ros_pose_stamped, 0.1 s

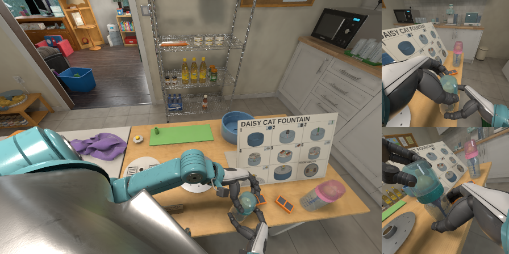R 348 17 55, 41 80 -44, 89 -45 -1, 64, tips 16 6 124, 22 84 126, 4 85 125. L 349 22 165, -9 -65 -75, -99 15 0, 61, tips 16 -8 125, 24 -83 126, 6 -85 126. Base. Head 40 45. Camera 111 52 646, 54 45 -71, 64 -76 0
right_pose: {position: {x: 0.3480, y: 0.0172, z: 0.0553}, orientation: {x: -0.723, y: -0.442, z: -0.451, w: 0.280}}
right_gripper: {position: 0.0638}
right_thumb: {thumb_x: 0.0162, thumb_y: 0.0058, thumb_z: 0.1245}
right_index: {index_x: 0.0215, index_y: 0.0843, index_z: 0.1256}
right_middle: {middle_x: 0.0041, middle_y: 0.0850, middle_z: 0.1253}
left_pose: {position: {x: 0.3495, y: 0.0217, z: 0.1647}, orientation: {x: 0.610, y: -0.710, z: 0.230, w: 0.265}}
left_gripper: {position: 0.0607}
left_thumb: {thumb_x: 0.0162, thumb_y: -0.0078, thumb_z: 0.1245}
left_index: {index_x: 0.0243, index_y: -0.0825, index_z: 0.1259}
left_middle: {middle_x: 0.0058, middle_y: -0.0845, middle_z: 0.1256}
base: {forward: 0.0000, left: 0.0000, turn_left: 0.000}
head: {pan: 0.701, tilt: 0.788}

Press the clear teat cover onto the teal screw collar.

right_pose: {position: {x: 0.3453, y: 0.0110, z: 0.0573}, orientation: {x: -0.723, y: -0.442, z: -0.451, w: 0.280}}
right_gripper: {position: 0.0849}
right_thumb: {thumb_x: 0.0152, thumb_y: -0.0042, thumb_z: 0.1245}
right_index: {index_x: 0.0215, index_y: 0.0973, index_z: 0.1256}
right_middle: {middle_x: 0.0041, middle_y: 0.0980, middle_z: 0.1253}
left_pose: {position: {x: 0.3508, y: 0.0294, z: 0.1837}, orientation: {x: 0.610, y: -0.710, z: 0.230, w: 0.265}}
left_gripper: {position: 0.0809}
left_thumb: {thumb_x: 0.0154, thumb_y: 0.0019, thumb_z: 0.1244}
left_index: {index_x: 0.0243, index_y: -0.0941, index_z: 0.1258}
left_middle: {middle_x: 0.0058, middle_y: -0.0951, middle_z: 0.1255}
base: {forward: 0.0000, left: -0.0002, turn_left: 0.000}
